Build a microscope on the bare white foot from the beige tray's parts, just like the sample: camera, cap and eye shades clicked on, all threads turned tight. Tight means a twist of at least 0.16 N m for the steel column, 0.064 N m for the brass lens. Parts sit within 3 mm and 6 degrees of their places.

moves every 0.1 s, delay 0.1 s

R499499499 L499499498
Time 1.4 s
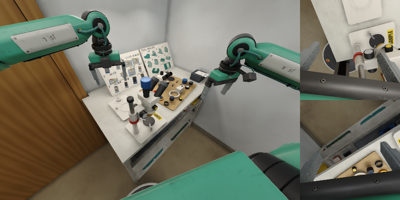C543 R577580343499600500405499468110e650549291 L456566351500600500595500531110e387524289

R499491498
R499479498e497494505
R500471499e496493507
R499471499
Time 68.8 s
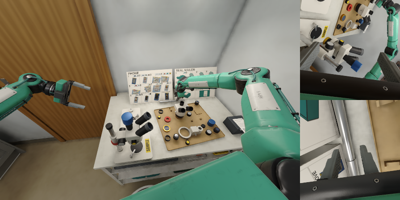C543 R562655422497596526510526404037e609557339 L417591350586550509545416531110e351571253

R531499489500505499500 L522500511500504500500 B500500522
R529499489500504500500 L520500510500504500500 B500500521
R528499489500504500500 L519499509501504500500 B500500519
R525499489500504500500 L518499508501504500500 B500500518
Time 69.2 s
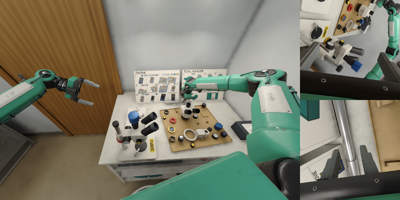C543 R575655418499596526505526404037e618557333 L426591355587550503547417529110e356572263

R522498490500503500500 L516499507500503500500 B500500516
R519498491500502500500 L513499506500502500500 B500500514
R515498492500502500500 L511499504500502500500 B500500511
R512499494500502500500 L508499503500502500500e508497511 B500500508
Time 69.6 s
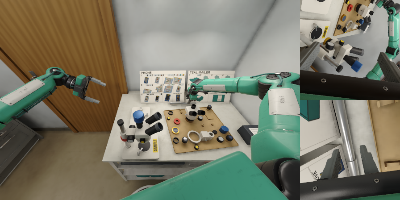C543 R585655414500596526500526404037e624557328 L433591359587550499548416526110e360573270

R508499496 L506499501 B500500506
R504499497500501500500 L503499500 B500500504
R501498498
hold
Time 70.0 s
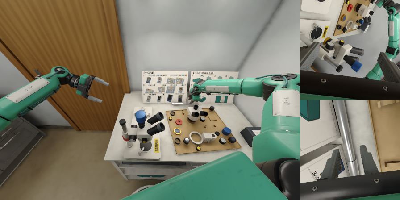C543 R589655413500597526498526404037e626557326 L436592361587550497549417525110e362572272

hold
hold
R497500500498499505500e499509502
R494502501495498511500
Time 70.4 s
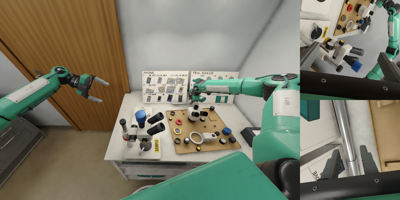C543 R588655413500597526498526403037e626557326 L436592361587550497549416525110e362572272

R493503501493498514500
R491502502493498515500
R491502503493497516500
R492502503493497516500
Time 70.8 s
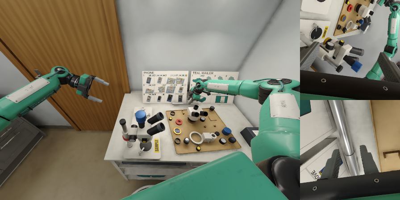C543 R585657414479597515497515401037e626562326 L436592361587550497549417525110e362572272

R491501502493497516500
R491500502494498516500
R492500502494498515500
R493500501495498513500
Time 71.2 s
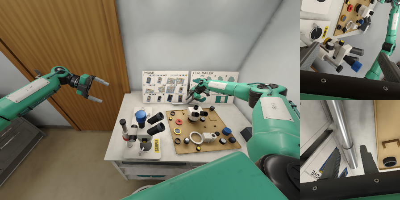C543 R582657416456590505498504400037e622569328 L436592361587550497549417525110e362572272

R495499500497499508500
hold
R499498498
hold
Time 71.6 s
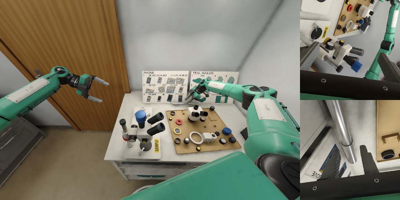C543 R580658417448585500500500400037e619574330 L436592360587550497549417525110e362572272

hold
hold
R499499499
hold
hold
R499498499
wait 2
R500506499500499500500
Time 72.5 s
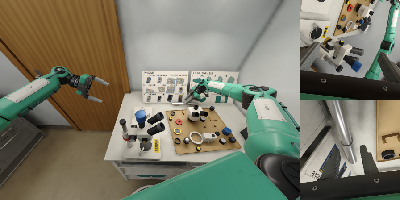C543 R580658417448585500500500400037e619574331 L436592361587550497549416525110e362572272

R500514499
R499515499
R499511499
R500508499
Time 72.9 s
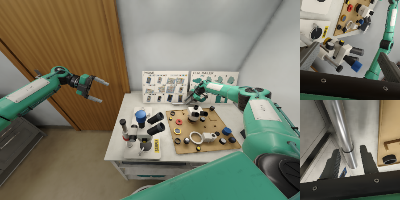C543 R580663417448585500501500400037e616577332 L436592361587550497549417525110e362572272

R500506498
R499503498
hold
hold
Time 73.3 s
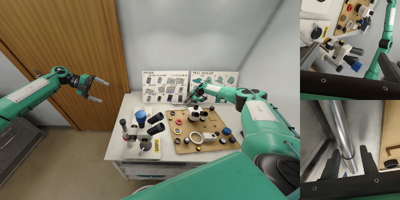C543 R580666417448585500500500400037e615579332 L436592361587550497549416525110e362572272

hold
hold
hold
R499498498
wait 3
R499499496
R499501493500500501500
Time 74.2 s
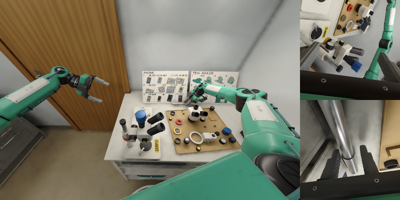C543 R580666417448585500500500400037e615579332 L436592361587550497549416525110e362572272

R500503493
R500505493500500500500
R500504494
R500504495
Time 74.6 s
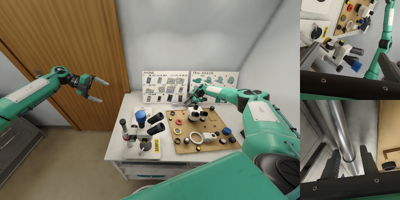C543 R580668415447585500500500400037e617579331 L436592361587550497549416525110e362572272

hold
hold
hold
hold
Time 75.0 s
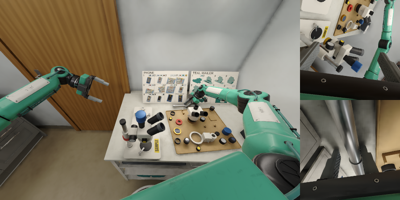C543 R581669414447585500500500400037e617580330 L436592361587550497549416525110e362572272

hold
R499498496
R499498494500500500463
hold
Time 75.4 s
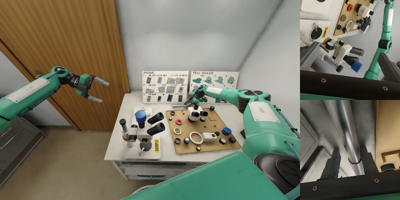C543 R580669413447585500500500400037e618580330 L436592361587550497549416525110e362572272

hold
hold
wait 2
R499491499
R499483499
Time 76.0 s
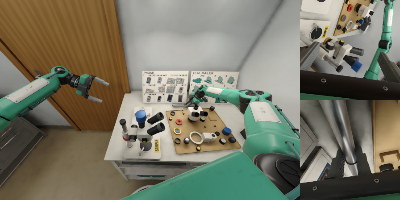C543 R580669413447585500501500400021e618579330 L436592361587550497549416525110e362572272

R499476499
R500473498
R500475498
R500478499
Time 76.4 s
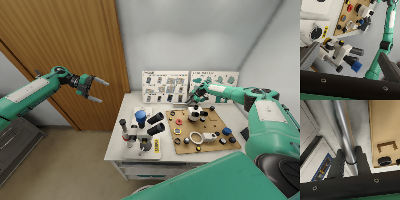C543 R580662412448585500500500400021e621575328 L436592360587550497549417525110e362572272

R499486499
hold
hold
hold
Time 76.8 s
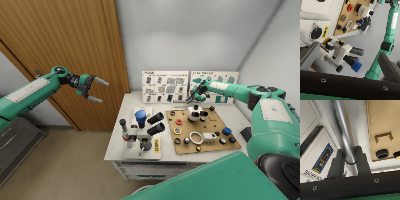C543 R580656413448585500500500400021e623573327 L436592360587550497549417525110e362572272

R492494497504496501500
R485491497509491502500
R480489496511488502500
R479489496512487502500
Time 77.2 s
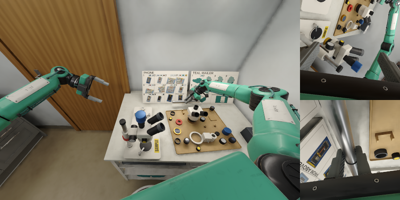C543 R576655412446584502509508401021e624572326 L436592360587550497549417525110e362572272

R477489496512486502500
R478489496512486502500
R478489496513486502500
R478489496513487502500
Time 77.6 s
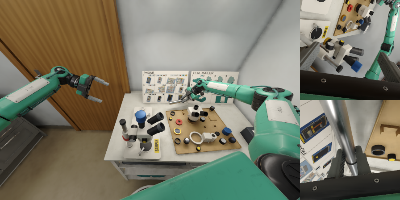C543 R567652411444582506529526408021e626572325 L436592360587550497549416525110e362572272

R477488496512487502500
R477489496512486502500
R477489496513486502500
R477489496513487502500
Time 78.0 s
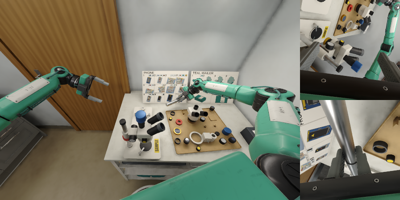C543 R558648410440580509546543422021e626572324 L436592360587550497549417525110e362572272

R478489495513487501500
R478489495513487501500
R478488496513487501500
R478489496513487501500
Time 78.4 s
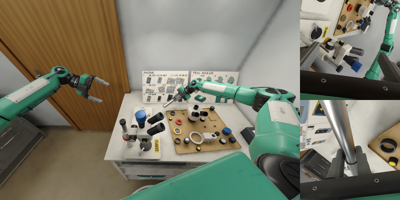C543 R548645408437577512558557442021e627572324 L436592360587550497549417525110e362572272

R477489496513488501500e495500505
R477489495513488501500
R478488496514488501500
R478488496514488501500
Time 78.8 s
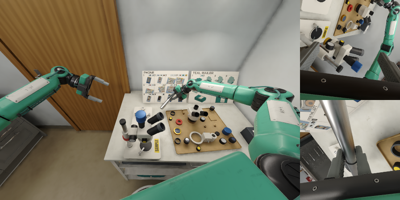C543 R539641407434574515567566466021e626572325 L436591360587550497549417525110e362572272

R478489496514488500500
R478490496514488500500
R478489495514488500500
R478488495514488500500
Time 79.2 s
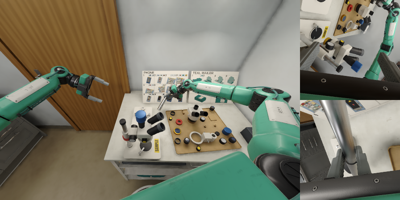C543 R530638406431570518570571493021e625573326 L436591360587550497549416525110e362572272

R477488495514488500500
R477489496515489500500
R478489496515489499500
R478489496515489499500
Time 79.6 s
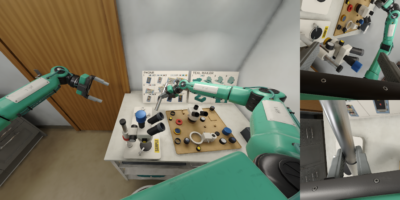C543 R520634404428566521570569521021e623574327 L436591360587550497549416525110e362572272

R478489496515489499500
R478489495515489499500
R478489495515490499500
R478489495515490499500
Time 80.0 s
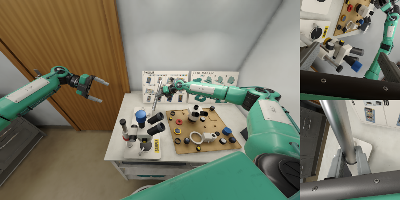C543 R511631403426563524566559546021e620575329 L436591360587550497549416525110e362572272

R478489495515490499500
R478489496515490499500e488499509
R478489496515490498500e488498509
R478488495516490498500
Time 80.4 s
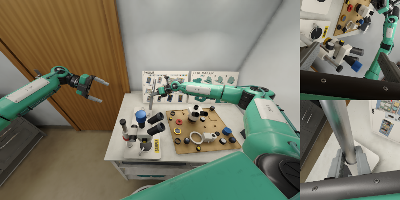C543 R500627402424558527557543570021e616575332 L436591360587550497549416525110e362572272

R479489495516491498500
R479489496516491498500
R478489495515490498500
R478489495515490499500
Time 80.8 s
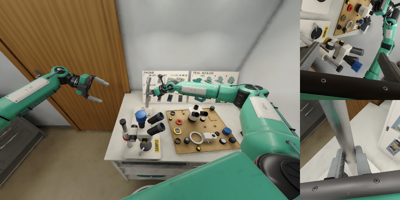C543 R492624401422555529549525584021e613575334 L436591360587550497549416525110e362572272

R478492495516491499500
R479497495515492498500
R485507495510494498500
R492516496506496500500
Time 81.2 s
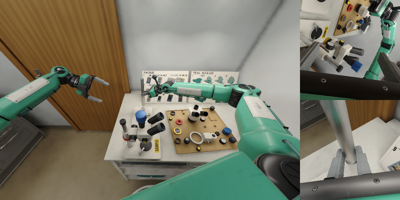C543 R483623399419550531537503593021e607577337 L436591360587550497549416525110e362572272

R498514497
hold
hold
hold
